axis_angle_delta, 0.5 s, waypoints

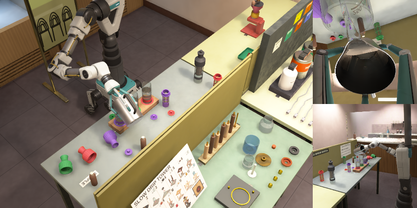R 737 -512 213, 89 -15 -42, 40 67 62, 96, tips 0 -54 199, 48 26 199, -46 28 200. Base. Camera 1649 -1283 1546, -46 50 -73, 74 67 -1

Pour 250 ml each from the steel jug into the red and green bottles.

position: -0.1 0.1 0.3; rotation: -0.24 -0.97 0.00 1.5; gripper: 8.1; thumb: 0.0 3.4 -0.5; index: -4.5 -2.4 -1.0; middle: 4.2 -2.6 -1.0
base: 0.0 0.0 0.0
